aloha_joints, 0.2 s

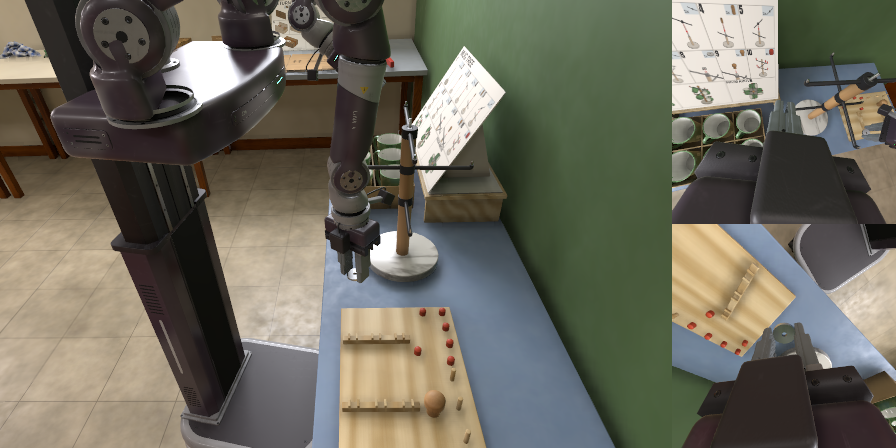R joints -22 54 46 88 2 -10 138, 321 -83 120, 3 1 -100, -89 46 -3, 30. L joints 56 16 48 137 -51 -62 -20, 311 286 369, 77 -9 -63, -11 -99 0, 4. Torso joints 921. Base. Camera 446 -699 686, -20 79 -58, 97 22 -4
[0.976, 0.280, 0.835, 2.386, -0.888, -1.090, -0.355, 0.04, -0.388, 0.939, 0.806, 1.543, 0.034, -0.181, 2.406, 0.32, 0.921, 0.000, 0.000, 0.000]

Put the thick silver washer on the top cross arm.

[0.974, 0.279, 0.834, 2.387, -0.886, -1.089, -0.353, 0.07, -0.487, 0.753, 0.786, 1.672, 0.030, -0.107, 2.440, 0.19, 0.921, 0.000, 0.000, 0.000]
